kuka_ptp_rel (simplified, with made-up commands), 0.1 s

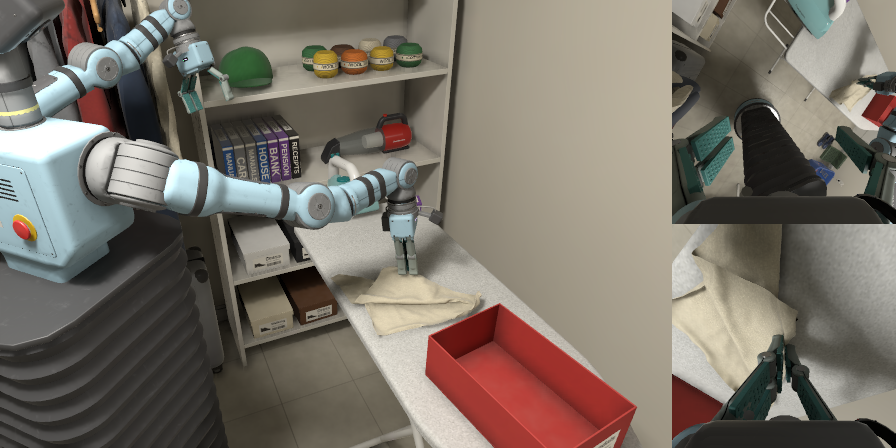R joints 52 33 37 11 -93 -127, 452 -520 931, -5 -14 -99, 98 17 -7, 1. L joints 100 -13 16 25 -114 15, 520 17 1235, -8 -34 -94, -12 -93 35, 120. Torso joints 428. Camera -480 -766 1624, 78 36 -52, 40 -92 -3

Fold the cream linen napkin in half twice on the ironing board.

R: PTP_REL {A1 0.91, A2 -0.53, A3 -0.27, A4 -1.20, A5 0.73, A6 2.37}
R: GRIP(0.0)
L: PTP_REL {A1 0.22, A2 0.03, A3 -0.53, A4 0.00, A5 0.28, A6 -0.15}
